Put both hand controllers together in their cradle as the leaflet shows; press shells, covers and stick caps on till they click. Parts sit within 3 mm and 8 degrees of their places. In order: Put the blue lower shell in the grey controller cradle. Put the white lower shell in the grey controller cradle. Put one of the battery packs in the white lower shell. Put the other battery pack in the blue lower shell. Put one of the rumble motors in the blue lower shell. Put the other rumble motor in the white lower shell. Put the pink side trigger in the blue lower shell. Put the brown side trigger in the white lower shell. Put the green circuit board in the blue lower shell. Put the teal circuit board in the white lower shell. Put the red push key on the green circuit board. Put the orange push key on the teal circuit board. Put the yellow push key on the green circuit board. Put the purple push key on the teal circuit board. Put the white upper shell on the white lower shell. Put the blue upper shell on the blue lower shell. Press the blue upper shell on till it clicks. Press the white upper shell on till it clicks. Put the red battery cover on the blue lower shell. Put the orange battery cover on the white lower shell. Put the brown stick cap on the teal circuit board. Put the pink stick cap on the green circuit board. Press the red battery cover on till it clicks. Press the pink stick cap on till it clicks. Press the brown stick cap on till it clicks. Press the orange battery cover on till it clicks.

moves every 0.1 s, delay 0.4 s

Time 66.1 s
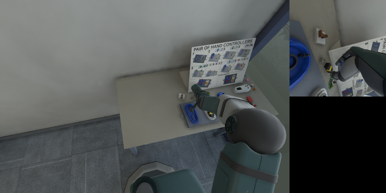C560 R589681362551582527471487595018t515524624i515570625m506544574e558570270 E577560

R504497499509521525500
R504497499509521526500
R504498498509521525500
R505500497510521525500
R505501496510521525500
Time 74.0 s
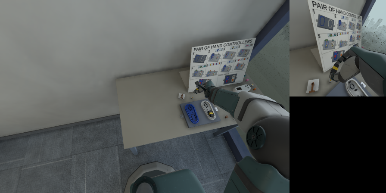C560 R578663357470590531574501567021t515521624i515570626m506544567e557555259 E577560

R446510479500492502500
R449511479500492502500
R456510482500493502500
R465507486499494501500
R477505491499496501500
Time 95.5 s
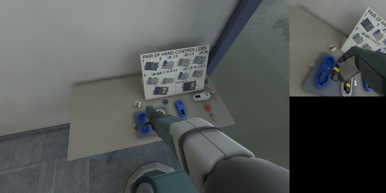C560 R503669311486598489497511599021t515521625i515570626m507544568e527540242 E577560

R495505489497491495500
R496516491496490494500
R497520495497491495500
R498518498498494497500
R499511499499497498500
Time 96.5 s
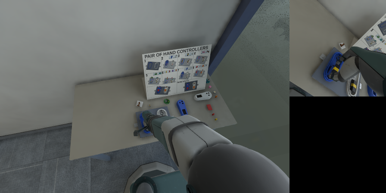C560 R501676306498598481481518596021t515521625i515570626m507544568e524543246 E577560

R500508499499499499500
R500508499
R500506499
R500503500
R500502500
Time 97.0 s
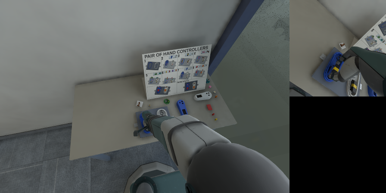C560 R501677306498598481481518596021t515521625i515570626m507544568e524544247 E577560

R499502500
R498501501
R498500501500499500500
R498500501
hold
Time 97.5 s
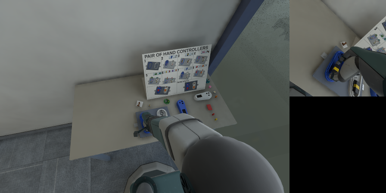C560 R501680306499598480480519596021t516521625i515570626m507544568e523545249 E577560

R500501500
R500502500
R500502499
R501502499
hold
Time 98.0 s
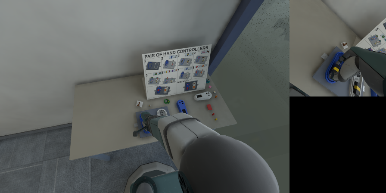C560 R500680306499598480479519596022t516521625i515570626m507544568e523546249 E577560

R501502499
hold
hold
Rt500503500i500498500
Rt499500500i500499500
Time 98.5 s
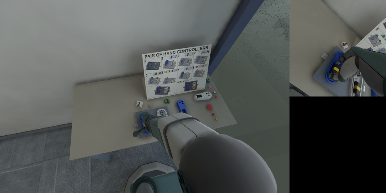C560 R500681306499598481479519596022t516521625i515570626m507544568e523546250 E577560

Rt500498500i500502500
Rt500496500i500504500
Rt500496500i500504500
Ri500503500
hold
Ri500503500
Rt500501500
hold
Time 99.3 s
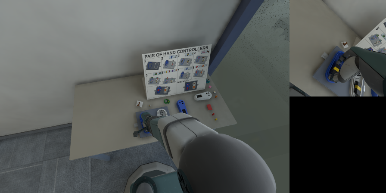C560 R500681306499598481479519596027t515516625i515573626m507544568e522546250 E577560

Ri500502500
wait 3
R500489500
R501479498
R506484485500501500500m500500502
R511497475t500501499i500499500m500499504
R508503482t500502499m500499505
R503504494
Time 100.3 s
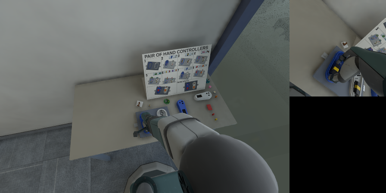C560 R500679306499598481479519596029t515517625i515576625m507544568e523545248 E577560

R500506500i500499500m500500502
R500508500
R500507499
R500504499
R499498498i501503501
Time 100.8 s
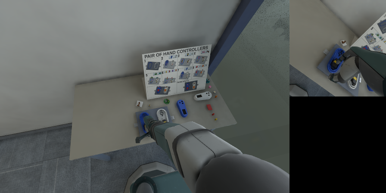C560 R504676299499598481480519596026t516518624i515575625m507543573e525541243 E577560

R499491499
R499487500
R500487500
R500492500i499499499m500500501
hold
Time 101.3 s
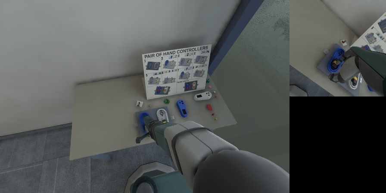C560 R504677299499598481480518596025t516519624i515574625m507543573e525541244 E577560

hold
hold
R505491502501501500500t500502500i501499500
R512484507501503500500t500505500i501496500m500500498
R527486515502506500500t499501500i500499500m499500500
R541491524502509499500t500504500i500496500m500500498
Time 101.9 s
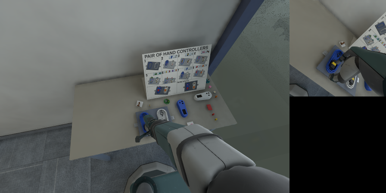C560 R504672299499598481480519596025t516519624i515574625m507543574e526539240 E577560

R549495528502511499500t500501500i500500501m500500501
R552496529503511499500t500504500i500497500m500500499
R553497529503511499500t500501500i500499500m500500501
R554497530503510498500t500499500
R554498530503509498500i500501500
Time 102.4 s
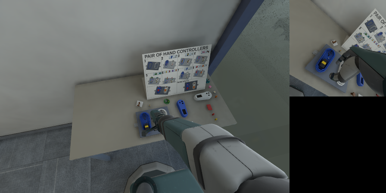C560 R514667305498599483489516598021t515522624i515572625m506543573e531537238 E577560

R554499529503508498500
R554499529503508498500
R554499530503508498500
R554500529503507497500
R554501529503506497500
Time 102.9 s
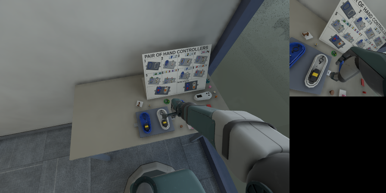C560 R540665322497599488508512599019t515523624i516570625m506543574e540540244 E577560

R553501529503506497500
R553501529503505497500
R553502530503505497500
R552503529503504497500
R552504529503504497500
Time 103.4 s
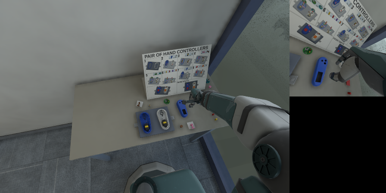C560 R568665338500600493522507597020t515522624i516571625m506543574e551548252 E577560

R552504529503504497500
R552507529502503497500
R550511529502502497500
R541521524503502497500
R530529517503501497500
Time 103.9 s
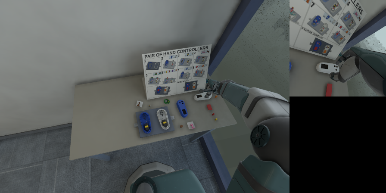C560 R599666356504600497532501595020t515522624i516571625m506543574e565563263 E577560

R517531509502500497500
R506528503501499498500
R500517500
hold
hold
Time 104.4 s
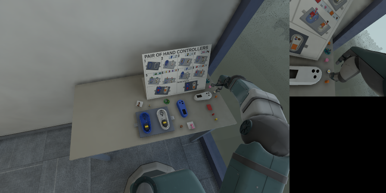C560 R619674368509600500535497594020t515522624i516571625m506543574e573580270 E577560

hold
R500507500t500505500i500496500
R500513499
R500513499i500496500
R500507500t500504500i500496500
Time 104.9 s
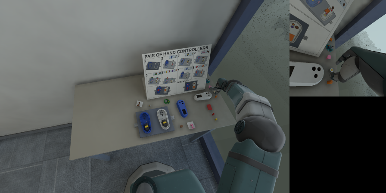C560 R620682368510599501534496594020t515522624i516571625m506543574e574586272 E577560

R500504500t500502500
R499503500t500503499i500497499m500500498
Rt500501500m500501500
Rt500502500i500498500m500500499
Rm500500498
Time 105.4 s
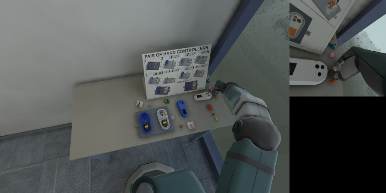C560 R621687368510599501534496594011t516528624i516566625m506543574e575589272 E577560

Rm500500497
Rt501503500i500498500
Rm500500498
Ri500498499
Rt500503499i500498499
Rt500503499
Ri500499500
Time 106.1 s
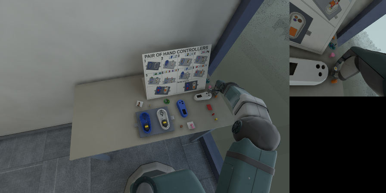C560 R620687368510599501534496594008t515530624i516562625m507544570e575589273 E577560

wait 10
R501490500
R499478500
R492466498499499500500
R481461495498498501500
R466469491497496501500
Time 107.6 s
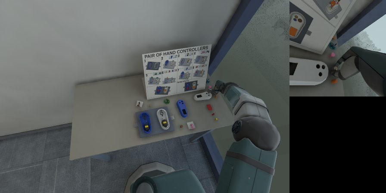C560 R620687368510599500534496594004t515533624i516560624m507543569e575589272 E577560

R453481488497494501500
R446490487497493501500
R444494486496492502500
R444498486496492502500
R443500486497492501500
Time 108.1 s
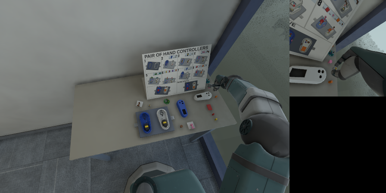C560 R609671365509600498530499596004t515533624i516560625m507543569e570575269 E577560

R443503486497491501500
R443505487496491501500
R443508487496491501500
R444509487497491501500
R447509487497491501500
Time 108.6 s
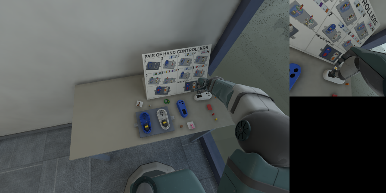C560 R580669357508600494515504599004t515533624i516560625m507543569e557562264 E577560

R451508488497492501500
R460507491497493501500
R470506493498495500500
R483503496499497500500
hold
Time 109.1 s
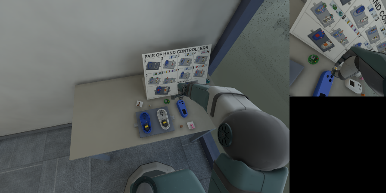C560 R551673350508599490498510599004t515533624i516560625m507543569e546557263 E577560

hold
hold
B503500500
B511500500
B523500500
B535500500
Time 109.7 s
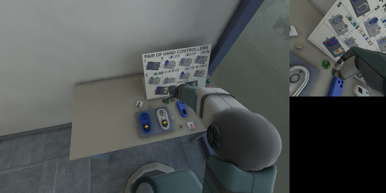C560 R541675347509599488491513599004t515533624i516560625m507543569e540557263 E577560

B545500500
B554500500
R500500500 B560500500
B564500500
B565500499
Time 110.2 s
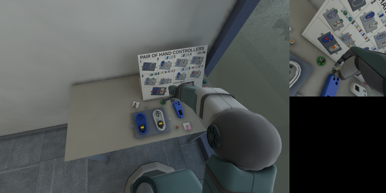C560 R541675347509599488491513599004t515533624i516560625m507543569e541557263 E577560

B563500499
B560500500
B554500500
B546500500
B536500500
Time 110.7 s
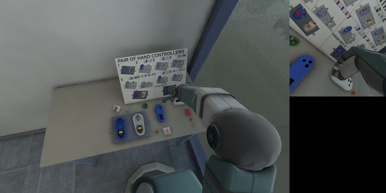C560 R541675347509599488491513599004t515533624i516560625m507543569e540557263 E577560

B525500500
B513500500
B503500503
B499500513
B499500526
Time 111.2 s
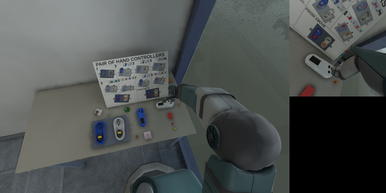C560 R540675347508599488491513599004t515533624i516560625m507543569e540557263 E577560

R500500500 B500500540
B500500551
R499500500 B500500560
R499500500 B500500567
B500500572
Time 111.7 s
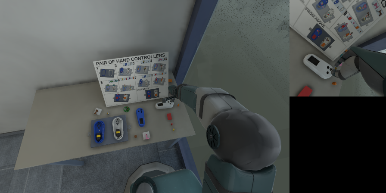C560 R541675347509599488491513599004t515533624i516560625m507543569e539557264 E577560

B500500575
B500500576
R499499500500500500500 B500500574
B500500570
R500500499 B500500564
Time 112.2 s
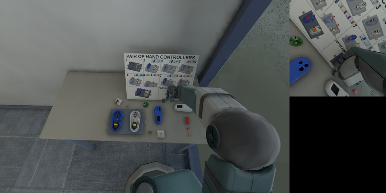C560 R540675348509599488491513599004t515533624i516560625m507543569e540557263 E577560

R501500499 B500500556
B500500546
B500500534
R501500500 B500500521
B500500508
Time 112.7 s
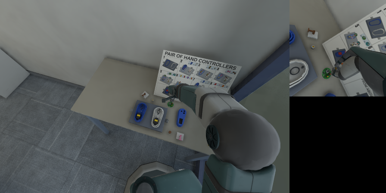C560 R540675348509599488491513599004t515533624i516560625m507543569e540557263 E577560

R501500500
hold
hold
hold
R491497498500498500500
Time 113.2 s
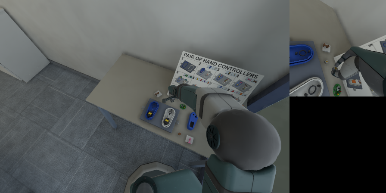C560 R541675348509599488491513599004t515533624i516560625m507543569e540557263 E577560

R479494495499496500500
R466492491498494500500
R457492490497492500500
R453495490497491500500
R454501490497491500500
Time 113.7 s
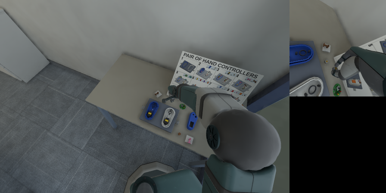C560 R539675347509599488490513599004t515533624i516560625m507543569e539556263 E577560

R467509492498494500500
R482514495499497500500
R492511498
hold
hold
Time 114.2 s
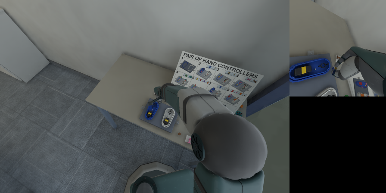C560 R518672342511598485476517596004t515533624i516560625m507543569e531554260 E577560

R500499500500500500500
R500500500
R500505499
R499510499
R499510499
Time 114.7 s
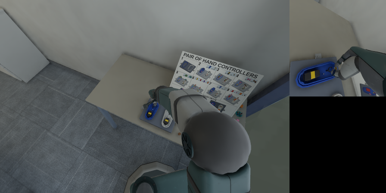C560 R513676341511598484473518595004t515533624i516560625m507543569e528556262 E577560

R500506499
R500503500
R500502500
R500501501
R500501502
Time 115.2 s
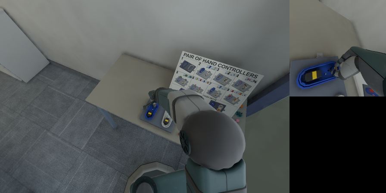C560 R513680341511598484473518595004t515533624i516560624m507543569e528558263 E577560

R500501501501501500500
R500501500503501501500
R500501498507500501500
R500501497510500501500
R501502496511500502500
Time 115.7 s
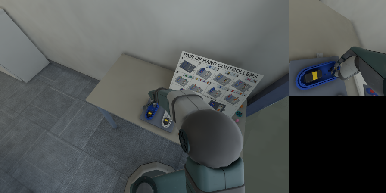C560 R513681341511598484473518595004t515532624i516558624m507543569e528559264 E577560

R501502496511500502500
R500502497507500501500
R500501499
hold
hold
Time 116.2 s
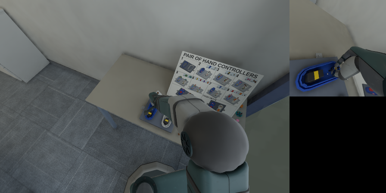C560 R513681340508600500474502596004t515533624i516559624m507543569e528557263 E577560

hold
Rt500501500
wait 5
Rt500499500i500501500
hold
hold
hold
R500492500
R500485500501500500500
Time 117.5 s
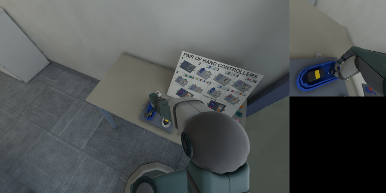C560 R513682340508600504474498596005t515532624i516560624m507543569e528556262 E577560

R500487501506500501500
R499495503511500502500t500499500i499502500m500500502
R498500505513500502500i499503501
R498501504513500502500t500498501m500499503
R499501502508500501500m500500502
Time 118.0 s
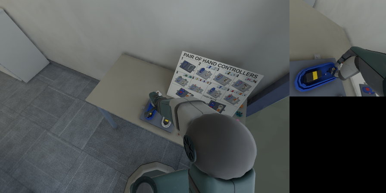C560 R513678341508600506474496596005t515532624i516560624m507543569e528555261 E577560

R500503500503500500500t501499500m500500502
R500506500t501500500m500501502
R500508500
hold
R500502501t501503499
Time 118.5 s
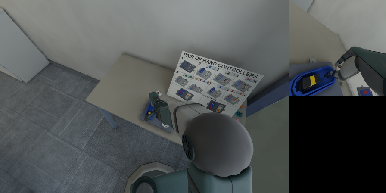C560 R512677343505597524474478594009t514530625i515563625m507543572e528555261 E577560

R500496501t501503499
R500490501499500500500t501504499
R499487501496500499500
R499488502493500499500t500501500
R500493502494500499500t500499501
